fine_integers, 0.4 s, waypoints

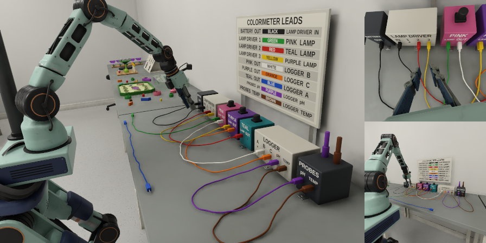R 622 271 888, 41 11 -90, 27 -96 0, 30. Base. Camera 233 -973 1266, 25 91 -33, 95 -29 -7
62233,27142,88780,-29838,-4102,-6670,2988,0,0,0

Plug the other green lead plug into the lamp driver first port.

52463,38539,88090,-27539,-9923,-6095,2990,11,-1,-1
